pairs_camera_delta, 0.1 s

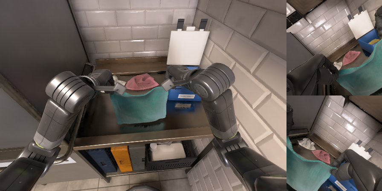R 98 -41 510, -16 43 89, -20 -90 40, 0, tips 15 39 124, 22 51 126, 7 48 125, -12 47 121, -27 49 109. L -124 -23 495, 10 41 91, -1 91 -41, 0, tips 14 -38 125, 22 -51 126, 7 -49 125, -12 -47 122, -27 -49 109. Base. Head -6 46. Camera 1476, 0 -70 -72

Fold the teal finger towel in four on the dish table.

R: position x=+0 y=+0 z=+0 thumb thumb_x=+5 thumb_y=+36 thumb_z=-19 index index_x=-3 index_y=-21 index_z=-11 middle middle_x=-2 middle_y=-10 middle_z=-5 ring ring_x=+0 ring_y=+0 ring_z=+0 little little_x=+0 little_y=+0 little_z=+0 | L: position x=+0 y=+0 z=+0 thumb thumb_x=+5 thumb_y=-40 thumb_z=-21 index index_x=-3 index_y=+24 index_z=-11 middle middle_x=-2 middle_y=+9 middle_z=-5 ring ring_x=+0 ring_y=+0 ring_z=+0 little little_x=+0 little_y=+0 little_z=+0 | base forward=+0 left=+0 turn_left=+0.0 | head pan=+0.1 tilt=+0.0
